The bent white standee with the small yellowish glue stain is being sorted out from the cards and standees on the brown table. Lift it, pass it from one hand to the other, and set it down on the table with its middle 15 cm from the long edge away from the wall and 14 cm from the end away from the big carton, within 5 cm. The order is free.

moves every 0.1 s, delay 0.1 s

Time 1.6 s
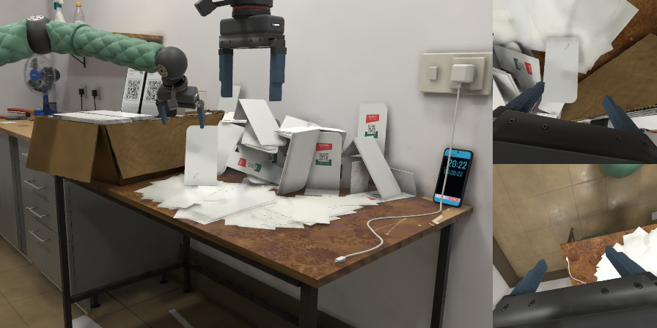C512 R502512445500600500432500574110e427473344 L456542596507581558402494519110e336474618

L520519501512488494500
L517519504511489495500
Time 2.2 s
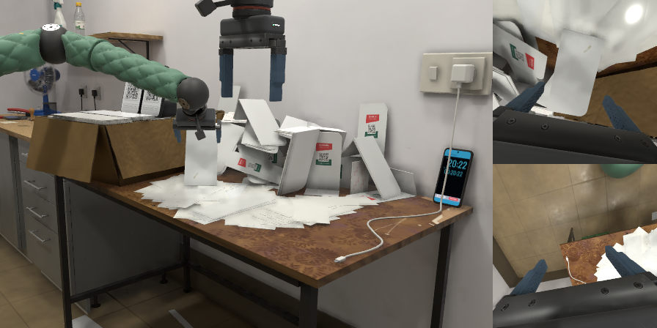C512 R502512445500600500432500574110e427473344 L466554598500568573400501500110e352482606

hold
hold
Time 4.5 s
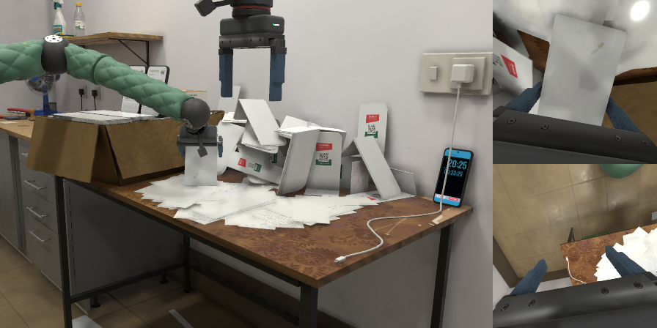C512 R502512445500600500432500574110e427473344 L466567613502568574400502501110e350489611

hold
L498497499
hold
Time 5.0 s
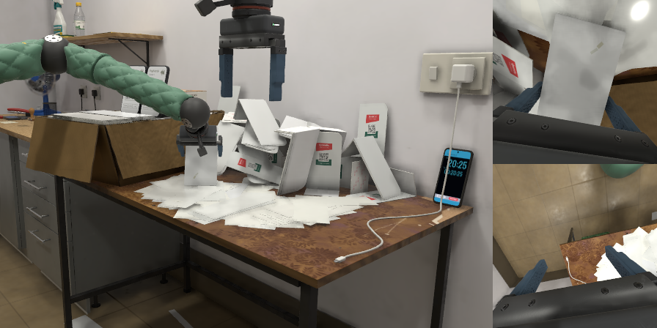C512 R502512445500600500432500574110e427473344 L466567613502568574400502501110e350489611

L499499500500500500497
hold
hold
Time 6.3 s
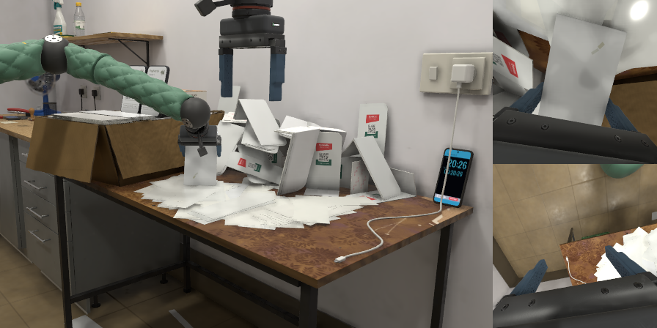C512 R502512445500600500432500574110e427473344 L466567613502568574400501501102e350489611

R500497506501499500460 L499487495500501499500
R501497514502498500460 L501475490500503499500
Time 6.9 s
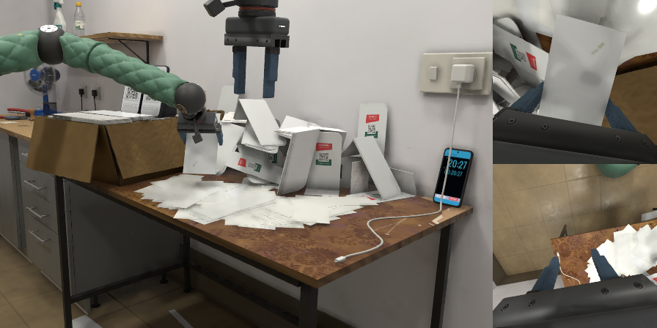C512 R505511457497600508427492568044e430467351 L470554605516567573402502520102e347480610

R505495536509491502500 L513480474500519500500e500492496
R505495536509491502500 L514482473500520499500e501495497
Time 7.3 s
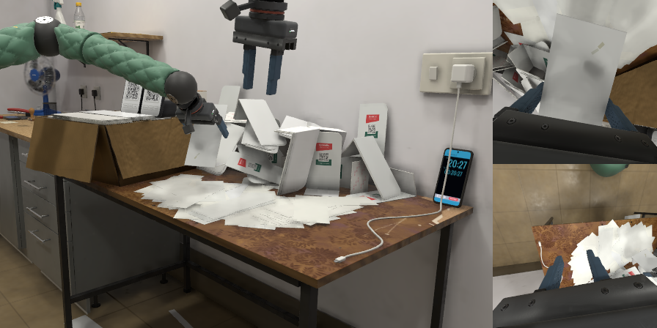C512 R507510470492598519420483558044e434464357 L475548595534567567410502544102e346476610

R504495537509492502500 L516489468500520500500
R504496536509492502500 L516491469501519499500e507504495
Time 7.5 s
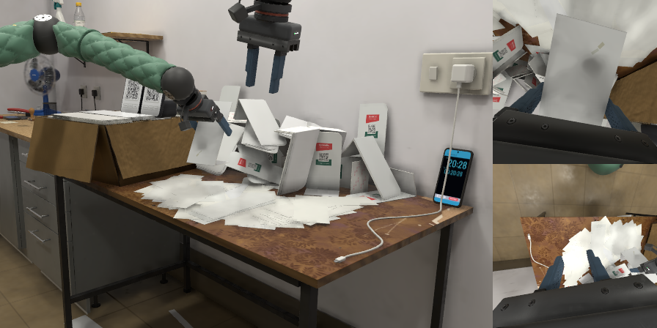C512 R509509478489596524417478551044e437462362 L479545588543567561417501556102e345474610

R504496536510492502500 L517491469501519499500e508505494
R504496536510492503500 L517492466500520500500e508506494
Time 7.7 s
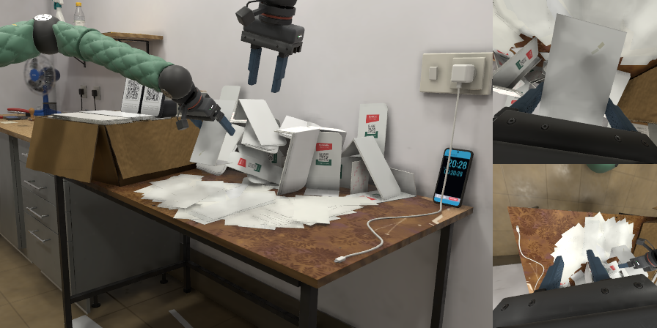C512 R510508488485594531414472543044e441461370 L484543580553566553429501570102e346474609

R503497535509492503500 L516494468500520500500e509509495
R502497537509492502500 L516495467500520499500e509509495
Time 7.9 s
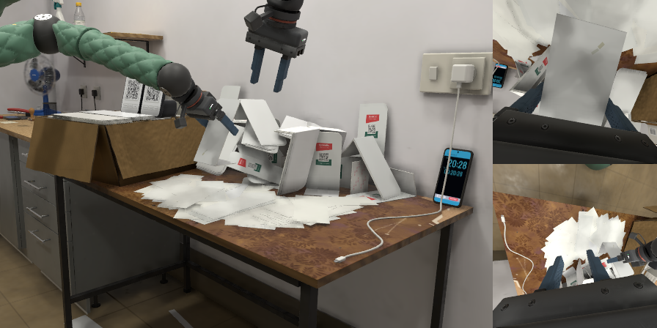C512 R511508493482592535413469538044e442461372 L487543575558566547437501577102e346474609

R502498536509492502500 L516496468500519499500e510510494
R501499536509492502500 L516497466500520500500
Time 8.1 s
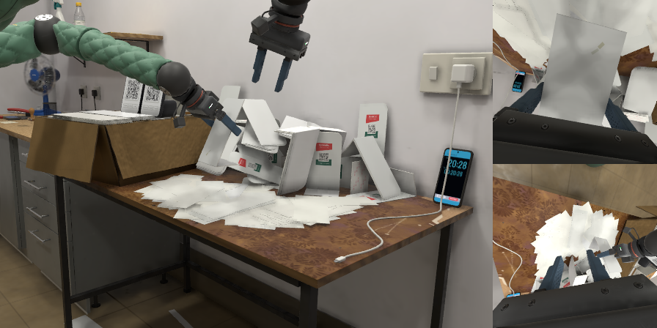C512 R512508501478589539411465530044e445461377 L490542568565566539448501585102e347474608

R501500536509492502500 L516498466501520500500
R500501536509492502500 L515499467501520499500e513515493
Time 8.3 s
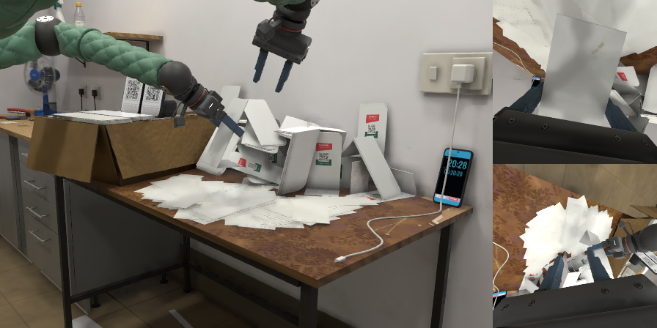C512 R513508511473585544410461521044e449462386 L495542559570566527464500593102e349477607

R499504536509492502500 L515499466500520499500e513514492
R497506534509492502500 L514498467500519499500e513515492
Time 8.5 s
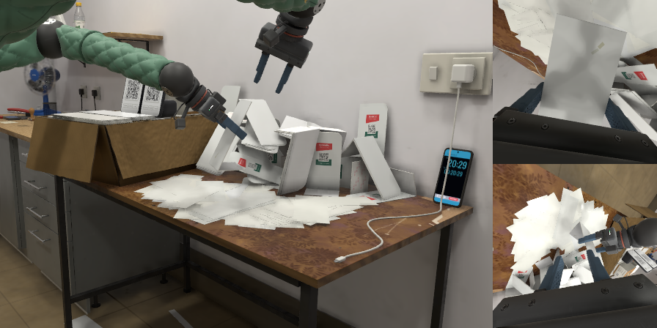C512 R513509516470583547410459515044e450463388 L498542554573565519475500597102e350477606

R496508530507494502500 L513499469500518500500e514517491
R495509523504497501500 L510501474500515500500e514516491
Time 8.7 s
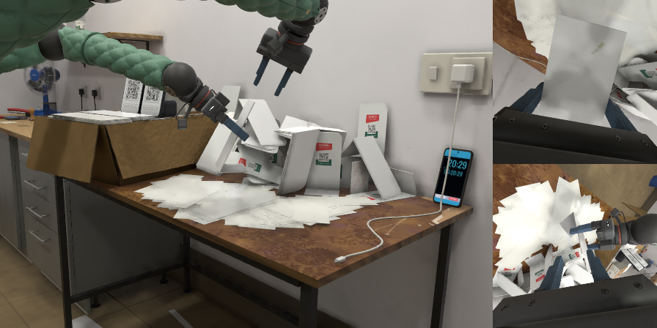C512 R513511524466580550410457507044e453464394 L501542547575565509488500599102e351479605

R494508517502499500500 L508500479500512499500
R494506510 L505499484500508499500
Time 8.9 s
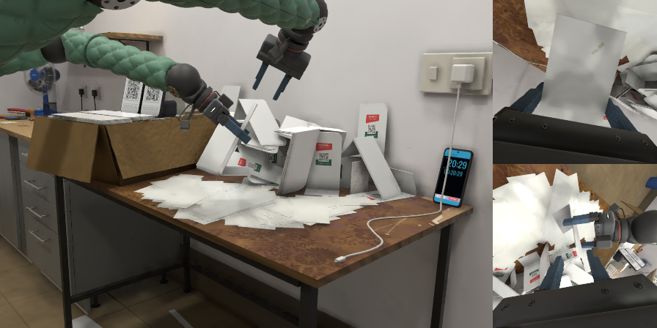C512 R512513528464578551410456504044e455466397 L504543542576565501499500600102e353481604

R495503504 L501499491
hold
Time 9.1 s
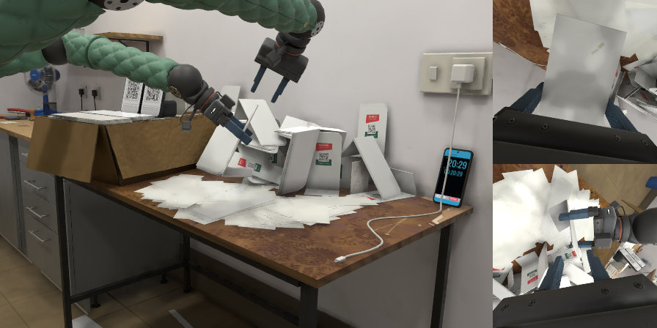C512 R511515530464578551410456504044e455466398 L505543539576565498504499600102e354482603

L499498500
hold
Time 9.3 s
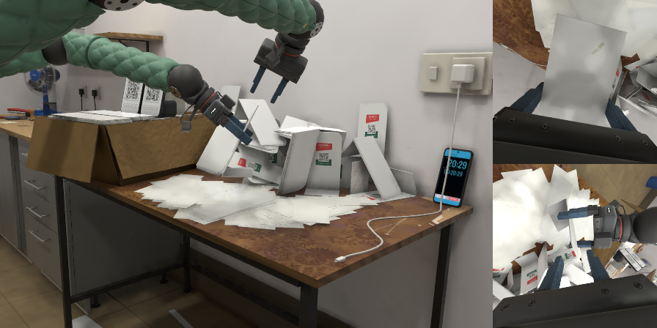C512 R511515530465578552410456504044e455466399 L505543538576565498504499600102e355482603

hold
hold
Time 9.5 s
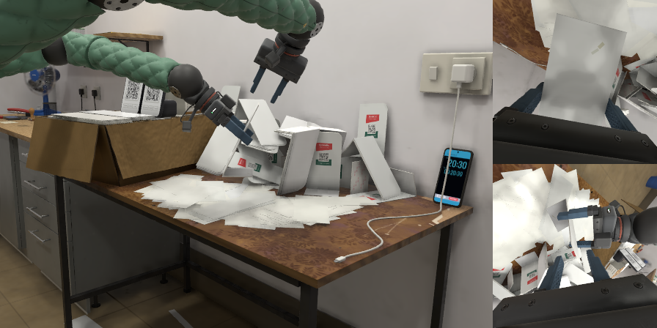C512 R511515530465578552410456504044e455466399 L505543539576565498504500600102e355482603

R498498500
R497497500
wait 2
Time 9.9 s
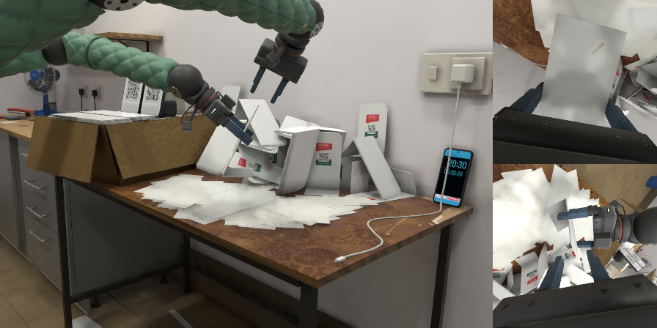C512 R511515530465578552410456504044e455466398 L505543539576565498504500600102e355482603

hold
R495505505
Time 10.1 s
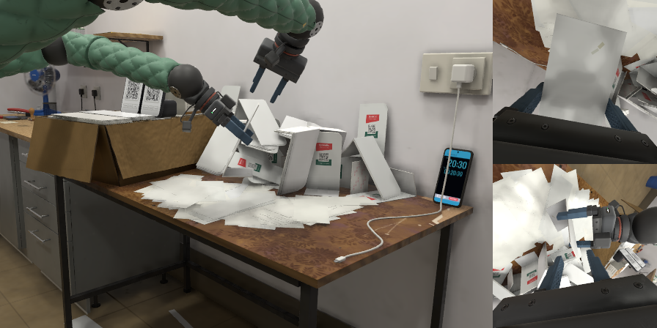C512 R511515530465578552410456504044e455466398 L505543538576565498504500600102e355482603

R491514511500499500500
R487523516
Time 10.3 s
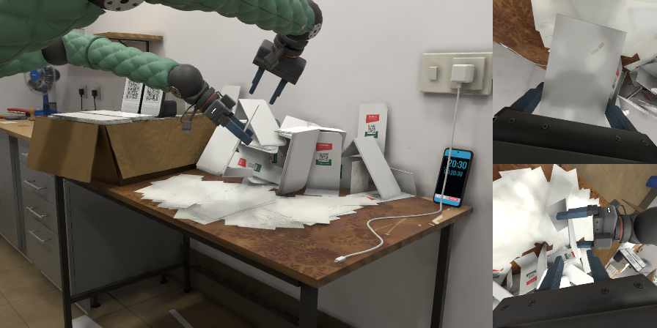C512 R510517531465578552410456504044e455466399 L505543538576565498504500600102e355482603

R486526518
R488523516501500499500 L498498500500501500500
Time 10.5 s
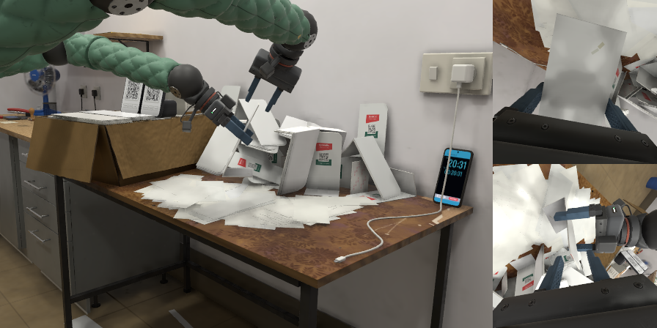C512 R508522535464578551410456503044e456467401 L505543539576565498503500600102e355482603

R490516512
R494506506 L498498500
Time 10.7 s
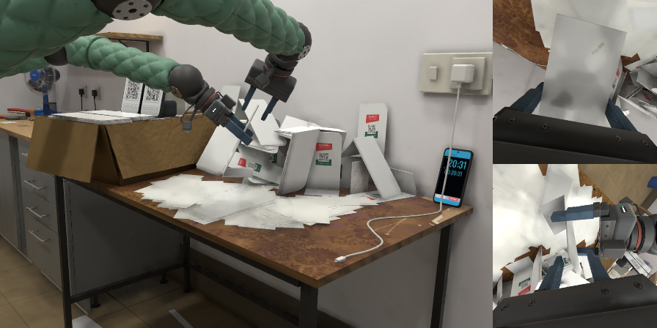C512 R506527538464578552410457503044e457468402 L505543539576565497504500600102e355482603

hold
hold
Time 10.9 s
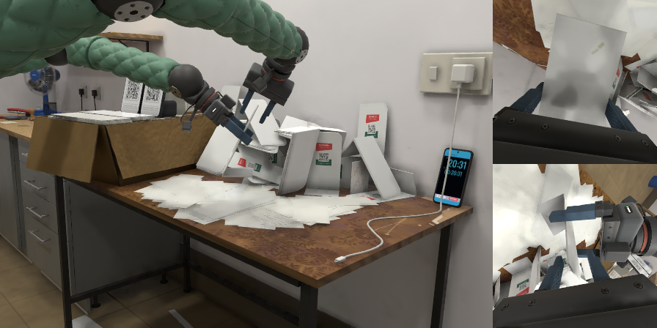C512 R505528539465578552410457503044e457469403 L505543538576565497504500600102e355482603

hold
hold
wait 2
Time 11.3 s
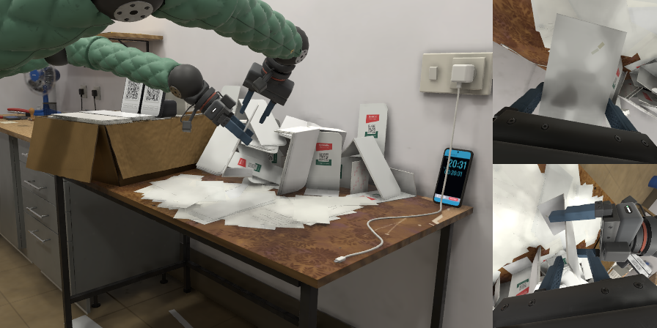C512 R505528539465578552410457503044e457469403 L505543539576565497504500600102e355482603

hold
R498498500500500500460
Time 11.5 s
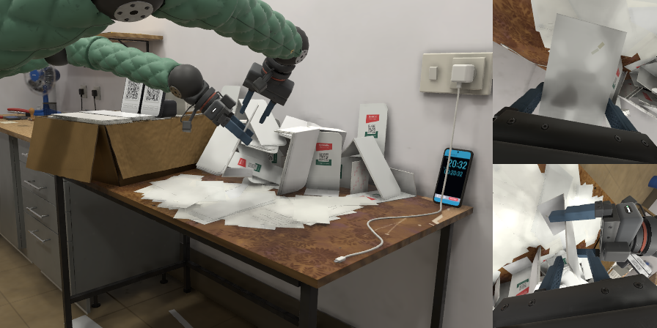C512 R505528539465578552410457503044e457469403 L505543539576565497504500600102e355482603

R498498500500500500460
R498498500500500500460
R499498500500500500466
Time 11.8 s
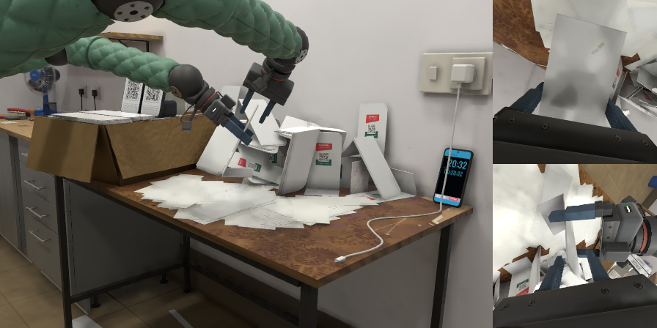C512 R505528539464578552410457503034e457469403 L505543539576565497504500600102e355482603

hold
hold
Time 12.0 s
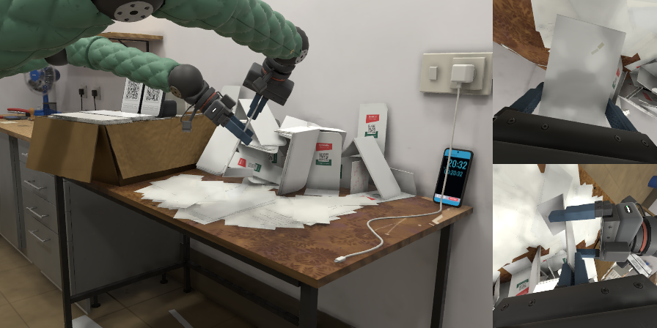C512 R505528539464578552410457503002e458469403 L505543539576565497504500600102e355482603

R498498500
hold
hold
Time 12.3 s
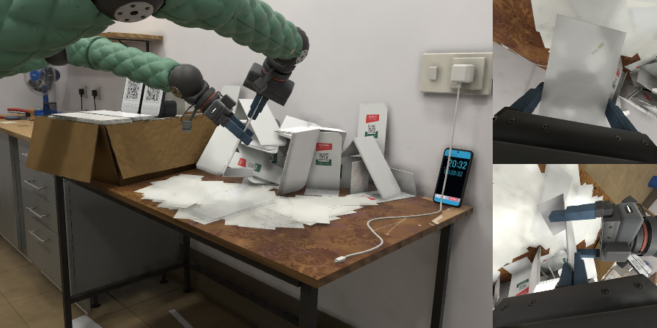C512 R505529539464578552410457503001e458469403 L505543539576565497504500600102e355482603

hold
L498498500500500500508
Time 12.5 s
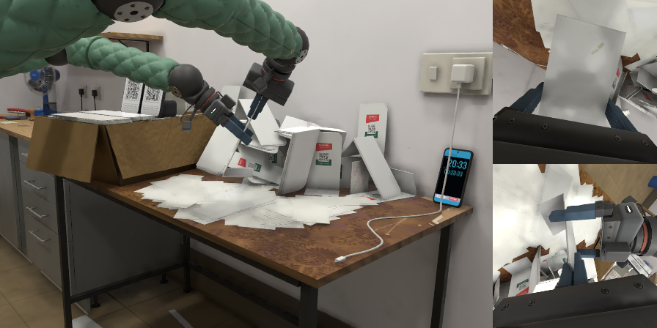C512 R505528539464578552410457503001e458469403 L505543539576565497504500600102e355482603

L497497500
L496496500
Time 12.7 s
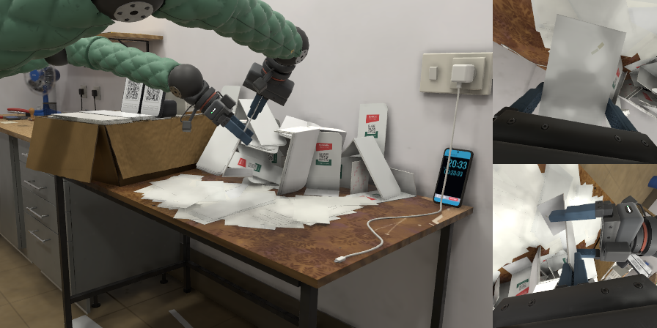C512 R505529539464578552410457503001e458469403 L505543539576565497505500600105e355482603

R500498500 L494494500
R508498497 L484487501
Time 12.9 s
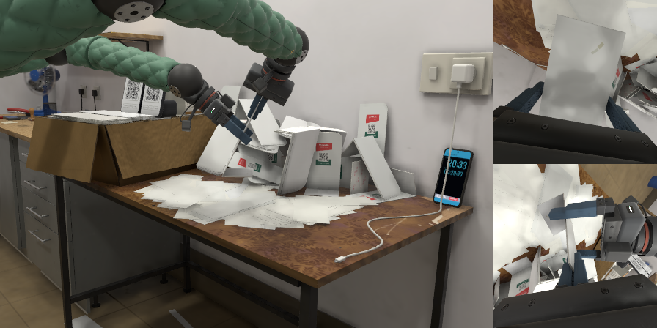C512 R505529539464578552410457503001e458469403 L504543539576565497505500600110e354482603

R518498493 L473477501e487488509
R526499484 L464468502e480480513
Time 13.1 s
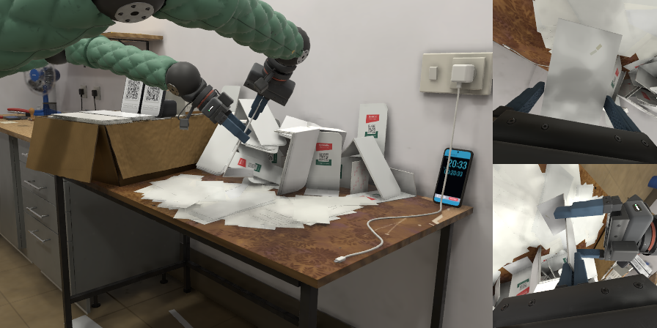C512 R507529539464578552410457503001e458469403 L502541539576565497504500600110e353481605

R531500475500501500500 L459464501e477479514
R532502464500502500500 L464468501e481484512
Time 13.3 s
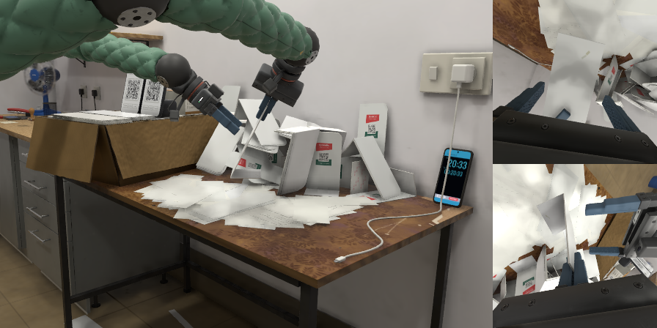C512 R514529535464578552410456503001e459471403 L493533539576565497504500600110e344472610

R531506458500503500500 L473477500e487491508
R528508455 L486488500
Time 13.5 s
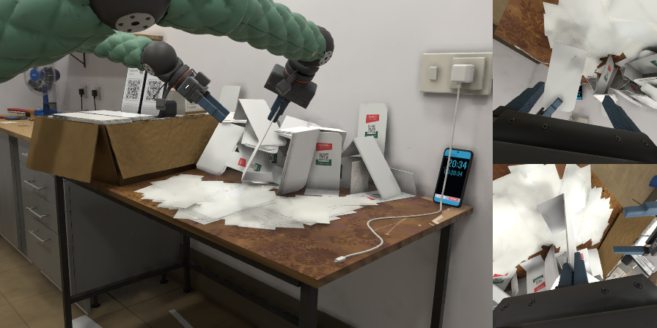C512 R519530529465578552410456504001e459473401 L487528539576565497504500600110e342470611

R525510453499502500500 L495496500
R523512452499503500500
